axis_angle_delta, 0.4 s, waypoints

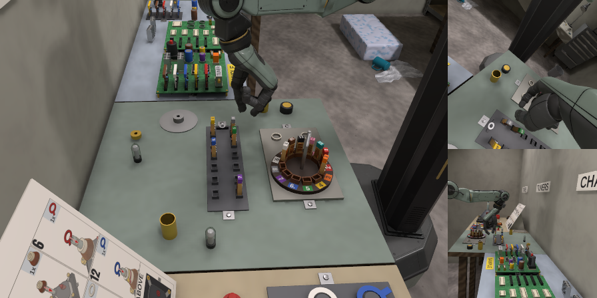R 490 279 92, 27 10 -96, -95 -15 -28, 0, tips 27 58 145, 27 88 150, 7 43 87, -13 42 77. Camera 454 967 572, 9 -74 -66, -99 -12 1

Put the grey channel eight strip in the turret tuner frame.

position: 0.0 0.0 0.0; rotation: -0.48 -0.38 -0.79 0.3; gripper: 0.8; thumb: 0.1 -2.9 0.4; index: 0.1 -1.6 -0.2; middle: 0.0 0.0 0.0; ring: 0.0 0.0 0.0
